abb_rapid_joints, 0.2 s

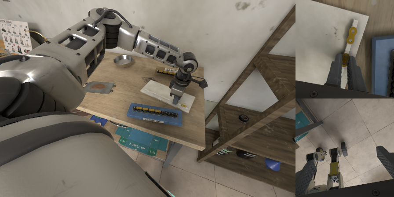R joints -25 127 35 114 -57 82 -140, 373 -279 235, 0 0 -100, 0 -100 0, 110. L joints 98 34 -115 95 -85 69 -24, 464 155 27, 0 1 -100, -99 -13 0, 11. Torso joints 436. Base. Head 39 48. Camera 102 49 428, 53 42 -74, 62 -78 0
T_ROB_R: MoveAbsJ [-24.6,127.2,35.5,113.7,-57.2,81.6,-139.5], vmax, fine, tool0;
T_ROB_R: g_MoveTo 110.0;
T_ROB_L: MoveAbsJ [97.9,33.9,-115.1,94.7,-84.8,69.3,-24.4], vmax, fine, tool0;
T_ROB_L: g_MoveTo 11.2;
Set_torso [436.4];
Set_base [0.0,0.0,0.0];
Set_head [38.6,47.7];

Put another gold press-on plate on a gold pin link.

T_ROB_L: g_MoveTo 0.3;
Set_base [0.2,-0.1,0.0];
